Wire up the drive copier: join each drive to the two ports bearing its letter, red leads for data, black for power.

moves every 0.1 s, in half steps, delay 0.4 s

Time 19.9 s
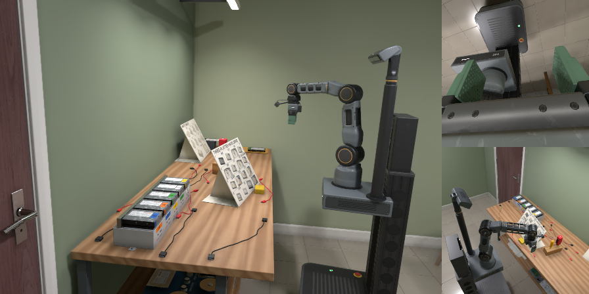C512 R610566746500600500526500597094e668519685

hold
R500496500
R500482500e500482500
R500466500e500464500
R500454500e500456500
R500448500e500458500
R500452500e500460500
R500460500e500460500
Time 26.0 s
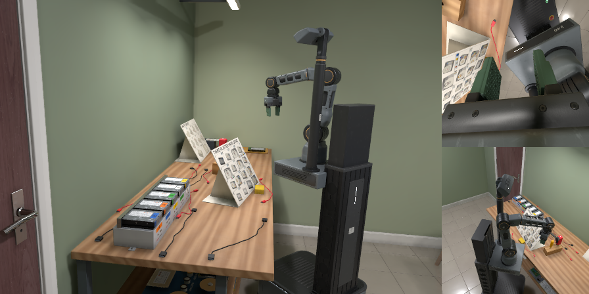C512 R578559755507600503596492526046e646497711

R417524412498524496500
R417524414498524496500
R415524414498522498500
R417524414498522498500
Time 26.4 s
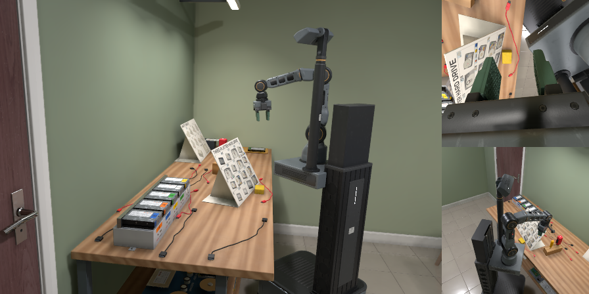C512 R561564736511599501599489508046e636496716

R415524412498522498500
R415524414498520498500
R417524414498518498500
R415526412498518498500
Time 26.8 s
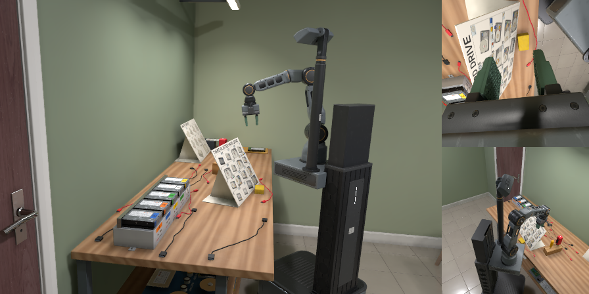C512 R543569717514599499599486491046e618499716

R415526414498516498500
R419526416498514498500
R433532432498512498500
R451540450500508500500
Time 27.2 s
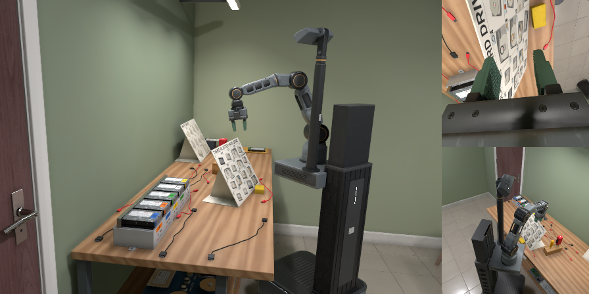C512 R525574698516599496596483478046e599507710

R473538475
R491528493
R498516500
hold
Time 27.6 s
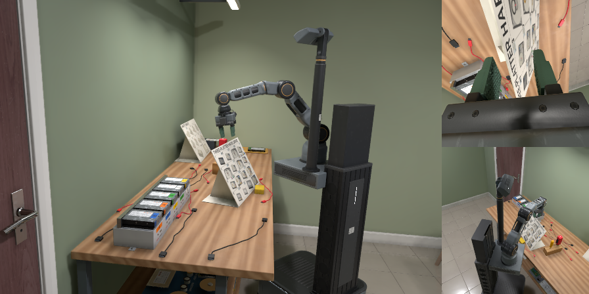C512 R511581682518598495593482469046e584519703

hold
hold
R502504500498502498488
R504510498497502494500
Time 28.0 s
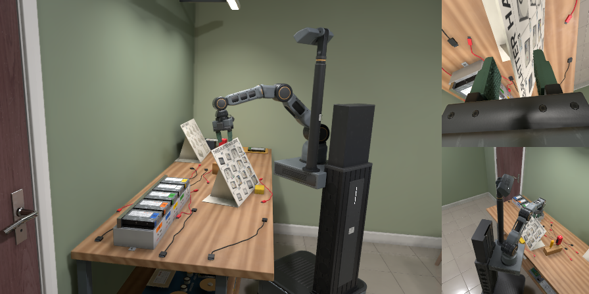C512 R510586681517598495593482469046e582521702

R508520499496500485500
R512526497492500479500
R514530498489500473500
R516532498489500471500
R515532496491502473500
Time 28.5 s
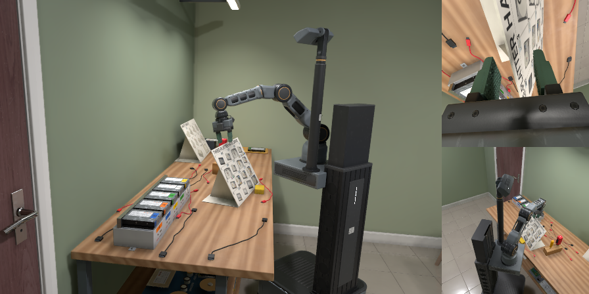C512 R510587681521598493592478469039e580523703

R515530496493502477500
R510522497495500487500
R506514499498500496500
hold
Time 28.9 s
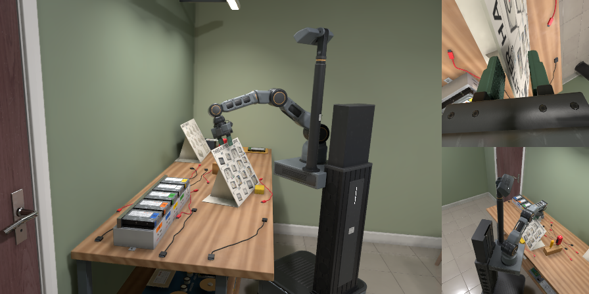C512 R513594680540591486586458471034e574530703

R502502500
R500500502500500500466
R500500500
R500500500
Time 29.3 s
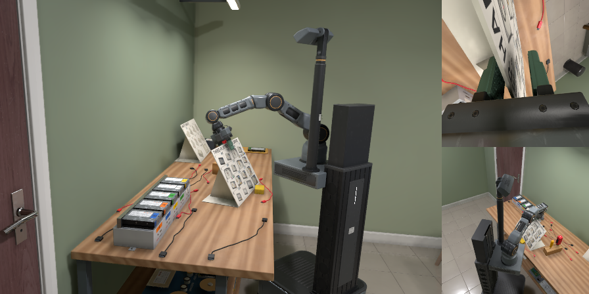C512 R515598680547587484582450472034e572533703

hold
hold
hold
hold
hold
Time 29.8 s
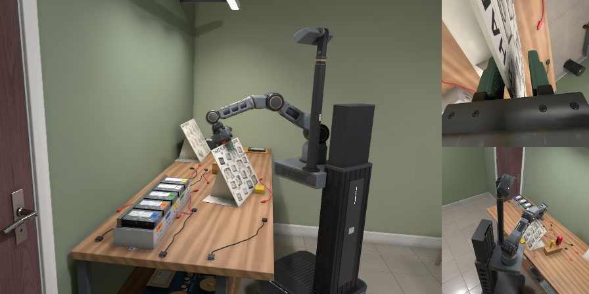C512 R515598680547587484582450472029e572533703

hold
hold
hold
hold
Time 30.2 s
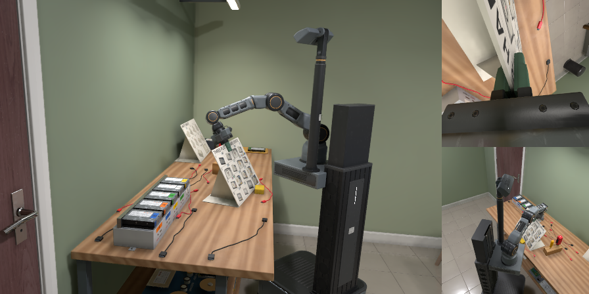C512 R515598680547587484582450472003e572533703

hold
R500496500
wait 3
R502492500
R502484500
R500470500
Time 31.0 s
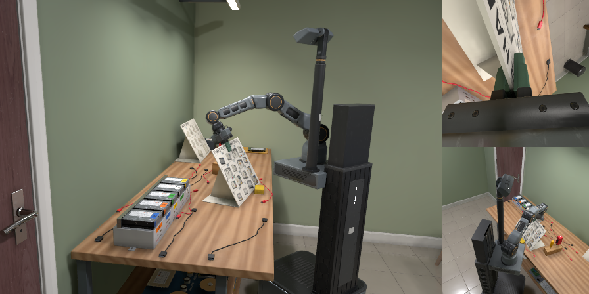C512 R515598680547587484582450472003e572533703

R500454500
R500438500
R500426502500498502500
R502414504501498506500
R506402505503498510500
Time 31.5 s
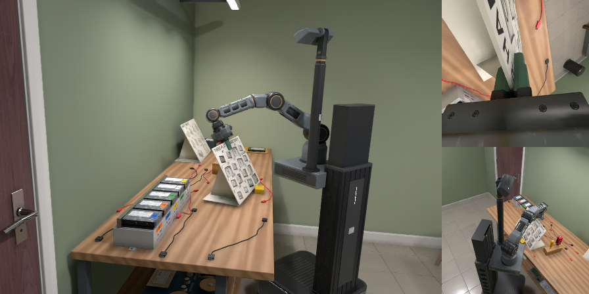C512 R515594680547587484582450472003e573531703

R513394510504498517500
R522392517506498519500
R534394524506498519500
R545400529506498517500
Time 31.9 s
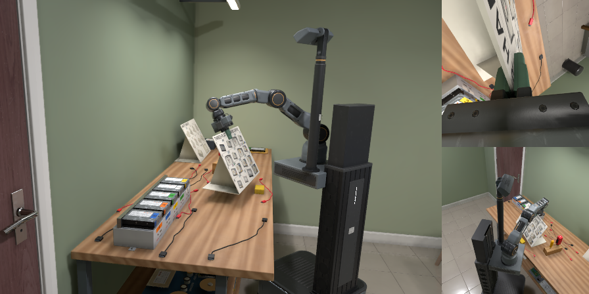C512 R515577680544588485584453472003e577526704

R560414537505498513500
R571426546503498510500
R578440555501498506500
R581452564502496504500
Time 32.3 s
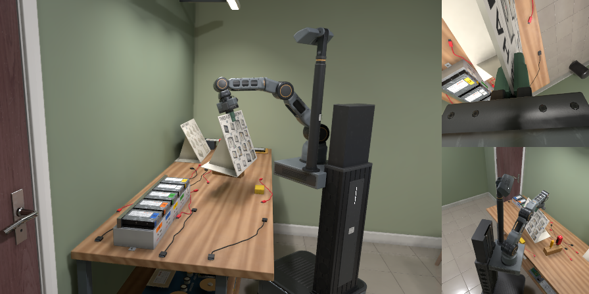C512 R521554684531594490590467472003e590513706

R574464577
R564470590502498502500
R553476599500496500500
R545480604500496500500
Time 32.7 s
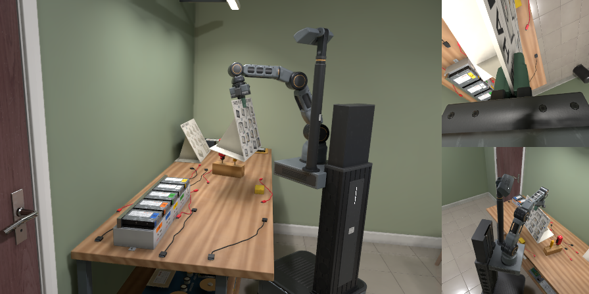C512 R537539695525597492593474473003e610501712

R534484609
R528488612502498500500
R521490613502496500500
R517492615500496500500
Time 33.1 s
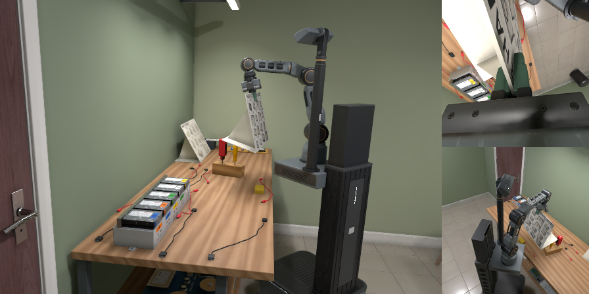C512 R550533715524597493594475476003e623498717

R513496616500496498500
R509498618
R507500618502496500500
R507502618
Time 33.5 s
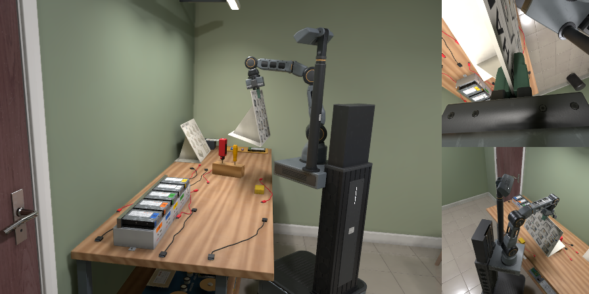C512 R556530739523597494595476478003e625498720

R505506617500498500500
R505510619500496498500
R503518619
R501524615500498498500
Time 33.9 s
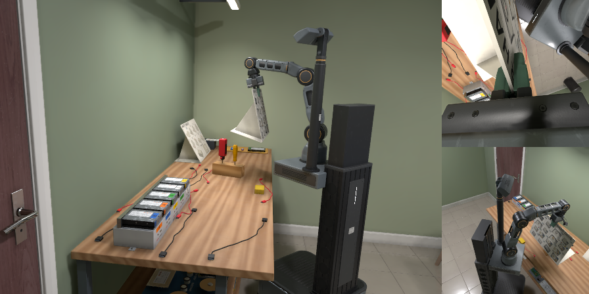C512 R558530764523597495595476480003e618500727

R500536611500496498500
R498550606500496496500
R495566594499498492500
R493582580499498488500
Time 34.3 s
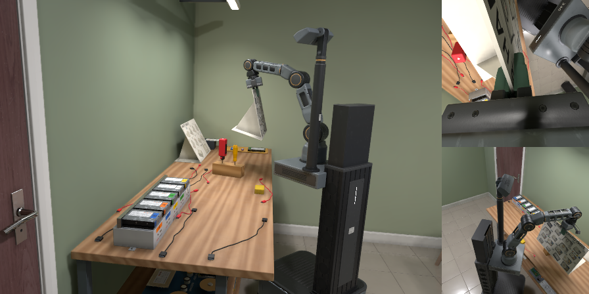C512 R559532789524597495595476482003e609506741

R491596563498496486500
R490604549496498481500
R492610537496498479500
R493610527496498479500
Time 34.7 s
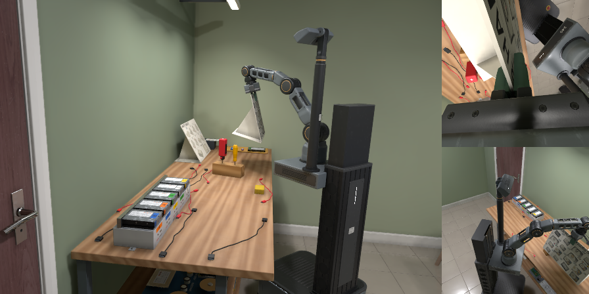C512 R559544810528596495595471485003e600517754

R498606518498498484500
R499602512498498486500
R502590504497498490500
R500576500
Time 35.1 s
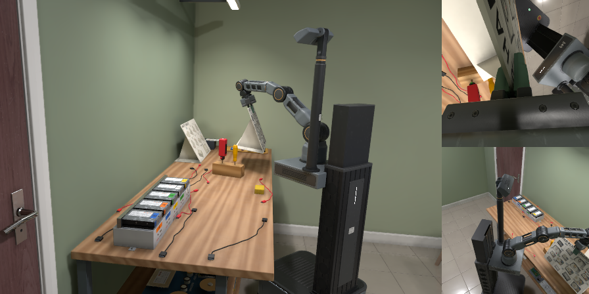C512 R557567821541591494590458487003e593529762

R500558500
R502546500
R502530498
R500516498500500498500
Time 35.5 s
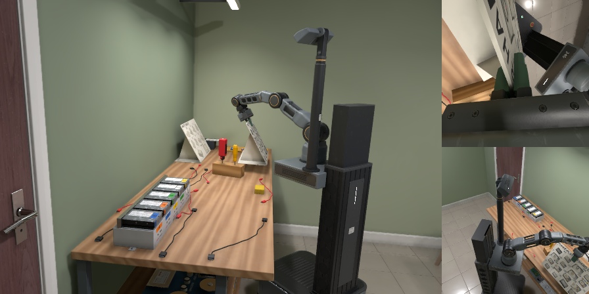C512 R557588823549587493586450489003e590536765

R500506498
hold
R500498500
hold
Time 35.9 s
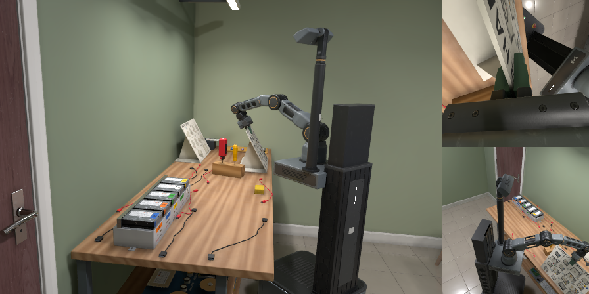C512 R557598823549587493586450489003e589538766

R500500500500500500529
hold
hold
hold
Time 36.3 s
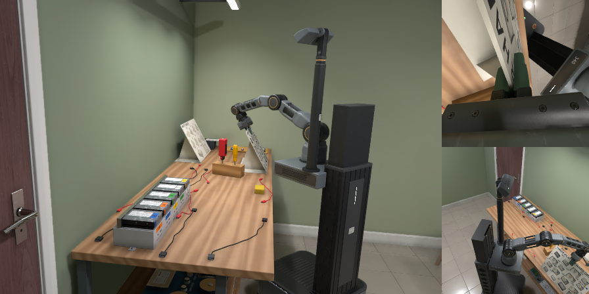C512 R557598823550587493586450489003e589538766

hold
hold
hold
hold
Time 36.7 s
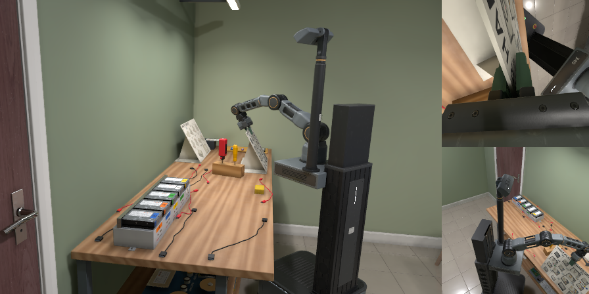C512 R557598823549587494586450489016e589538766

R500498500
R498492500500500502500
R496482502501500506500
R490472501502500516500
R486464502503500527500
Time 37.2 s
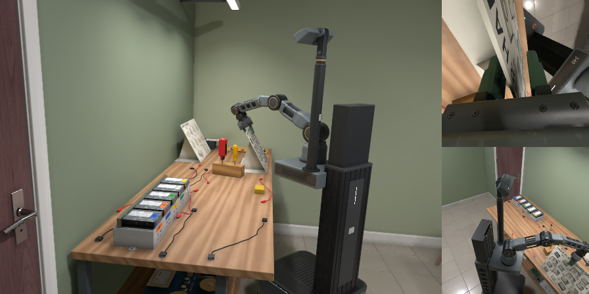C512 R557598823550587493586450489032e589538766

R486458502504500533500
R486456502504500535500
R486452502503500527500
R490450501502500518500
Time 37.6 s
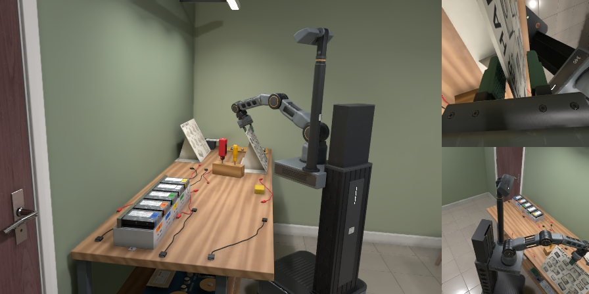C512 R555594823542591494590458489032e592533764

R494462501501500510500
R498476500
R500488500
R500496500
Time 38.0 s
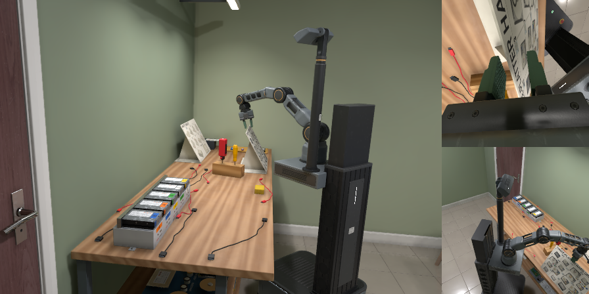C512 R552584823521598497597479488032e597525761

hold
hold
hold
hold
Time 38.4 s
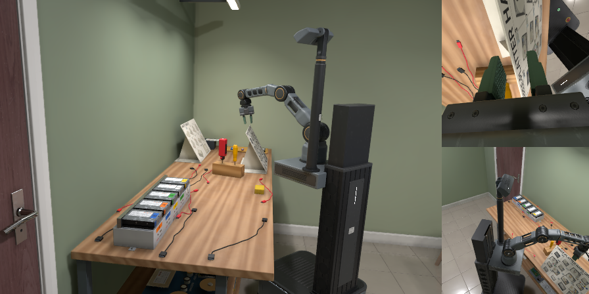C512 R552579823518598497598482488032e598524761

R500502500
hold
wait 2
R506492505
R513486508502504500500
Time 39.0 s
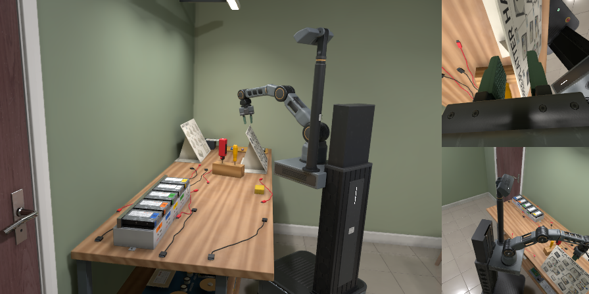C512 R551579823518598497598482488032e597524761

R513486508506522503500
R507492505509540505500
R504496504513556508500
R504496504517566508500
R504494504520570504500
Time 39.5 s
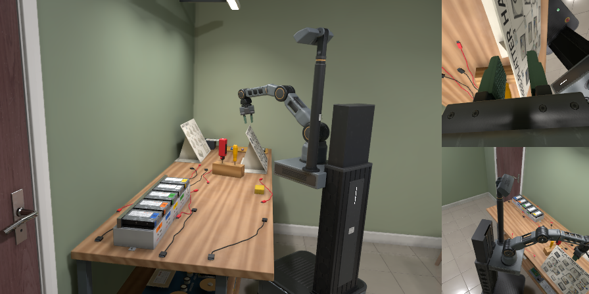C512 R553577824518598498597482484032e599523761

R504494504520570502500
R506494505516562500500
R507492505514550498500
R511490507508528499500
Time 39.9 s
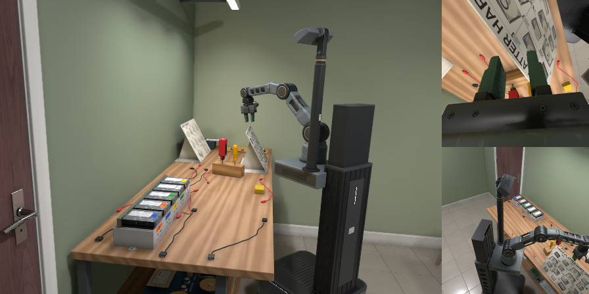C512 R554576825512599502581491442032e601520759

R513486508502510500500
R511490507
hold
hold
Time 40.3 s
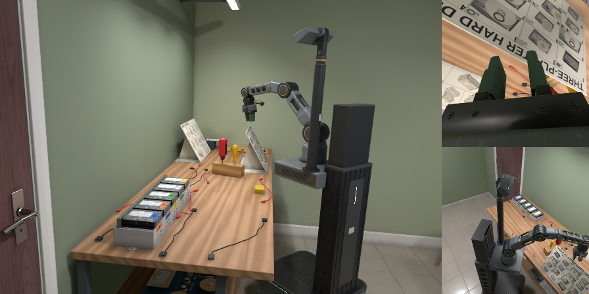C512 R555575827515599508550499414032e602518758

hold
B500500501
B497500504
B492500511
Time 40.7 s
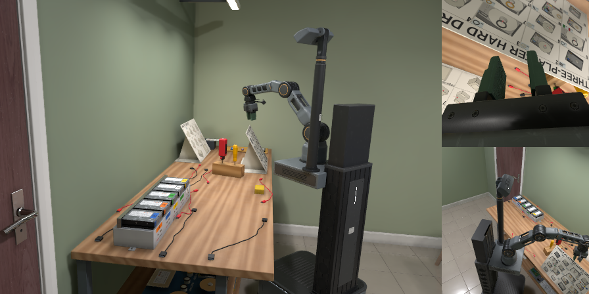C512 R557573828515599508549500413032e603518758

R500498496 B487500518
B482500522
B477500528
R500498498 B472500534
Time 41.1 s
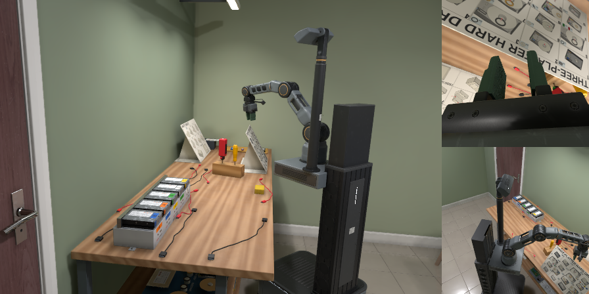C512 R555573825515599508551499414032e602518756

B467499540
R500500498 B463499547
B460499552
R500500500 B457499558
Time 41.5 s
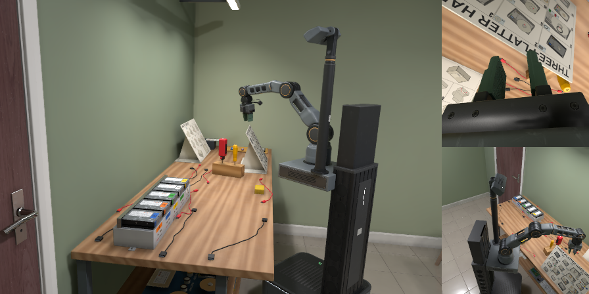C512 R549573806514599510560500420032e603518743

B454498565
R500498498 B451498571
B448498574
B447497577
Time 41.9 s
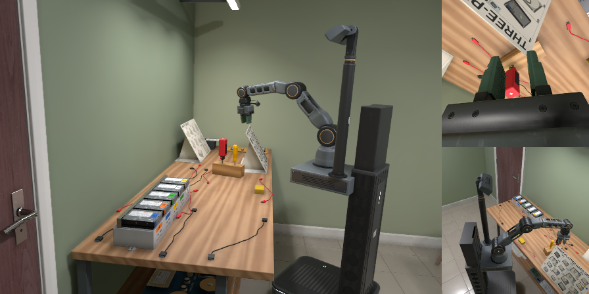C512 R544573774512599512573500432032e609518721

B447497580
B446497582
R500500500 B446497581
B446496582
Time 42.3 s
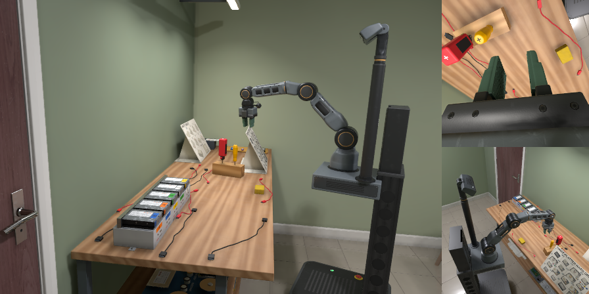C512 R547573732509599514587500450032e622518696

B448496580
B449497577
B451497572
B454497570
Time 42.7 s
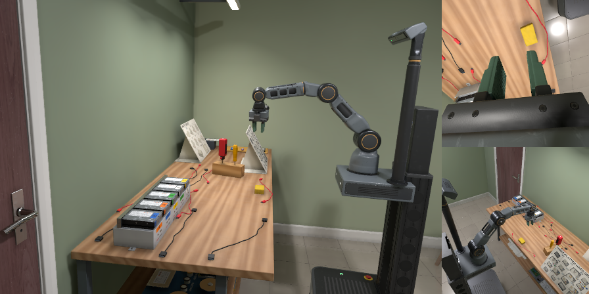C512 R559573689505599516596500473032e641518672

R500500502 B457497566
B461497559
B464498553
B468498546
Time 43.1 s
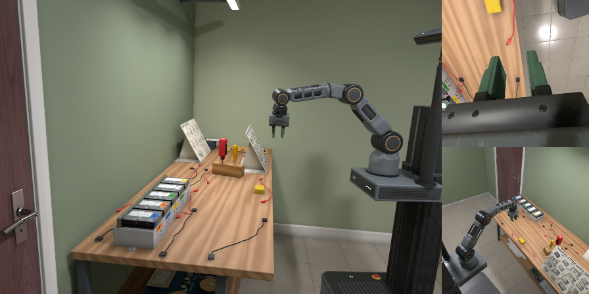C512 R580573653501599517600500496032e663518656

B472498540
R498500502 B478499533
B483499523
B488499516
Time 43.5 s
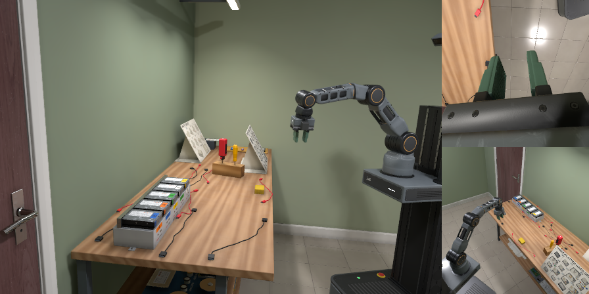C512 R600573630498599517599500513032e682518647

R500502502 B493499511
B499499504
B506499500
B513499497
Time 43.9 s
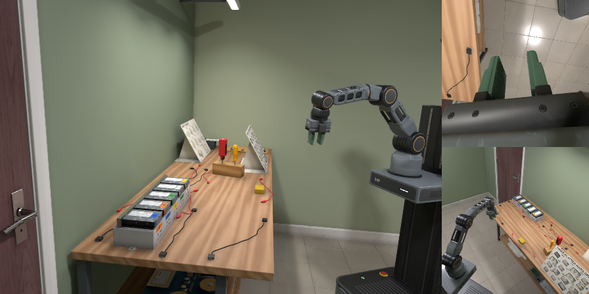C512 R611573621497599517598500521032e691518644

B521499495
B528499493
B534500492
R498500500 B541500489
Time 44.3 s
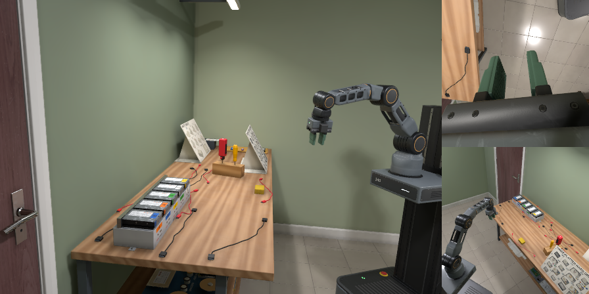C512 R609573622497599517598500520032e689518644

B547499483
B552499479
B557499478
R500500500 B561499476
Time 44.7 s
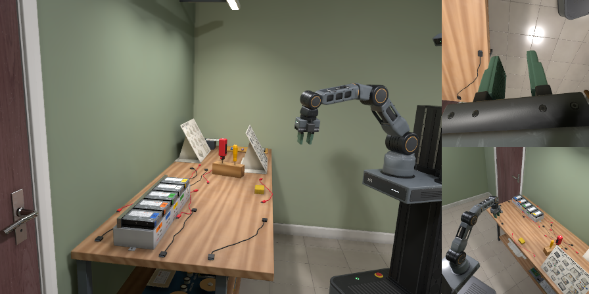C512 R593573624497599517599500516032e674518643

B565499473
B568499471
R498502502 B569499470
B570499468
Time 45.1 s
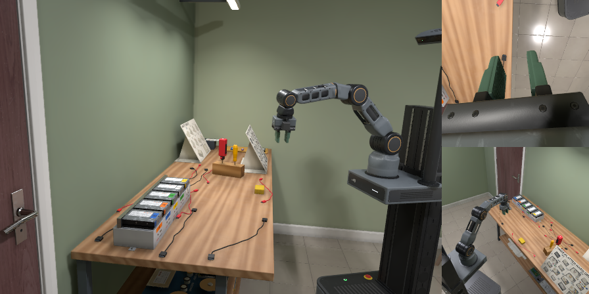C512 R566573630499599517600500508032e648518642

B571499468
B570499467
B569498467
B566498468
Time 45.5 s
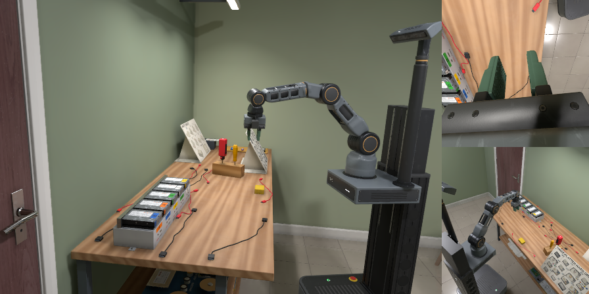C512 R534573640500599517600500498032e617518644

B563499471
B560499473
B556499473
B551499474
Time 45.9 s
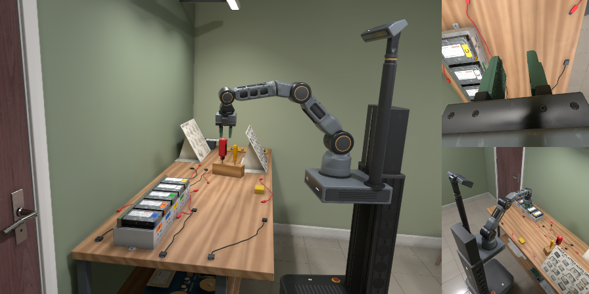C512 R502573653502599517599500488032e586518649

B545499479
B538499482
R502498498 B532499485
B525500489
